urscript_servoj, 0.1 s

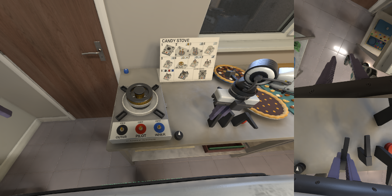R joints 96 78 -102 120 -92 84 -125, 368 -354 67, 0 0 -100, -21 -98 0, 15. L joints 117 89 -91 112 101 -114 -121, 330 449 228, 0 0 -100, 54 -84 0, 44. Torso joints 387. Base. Camera 148 -6 493, 65 -5 -76, -7 -100 0
servoj([1.6813, 1.3550, -1.7834, 2.0995, -1.6043, 1.4724, -2.1859]) # right
rq_move(226) # right
servoj([2.0461, 1.5462, -1.5964, 1.9521, 1.7624, -1.9814, -2.1204]) # left
rq_move(168) # left
set_torso([0.387])
set_base([0.000, 0.000, 0.0000])

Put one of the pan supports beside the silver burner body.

servoj([1.7558, 1.3061, -1.7507, 2.1205, -1.5297, 1.5431, -2.0853]) # right
rq_move(255) # right
servoj([2.0448, 1.5474, -1.5978, 1.9513, 1.7609, -1.9792, -2.1230]) # left
set_base([0.000, 0.000, 0.0002])
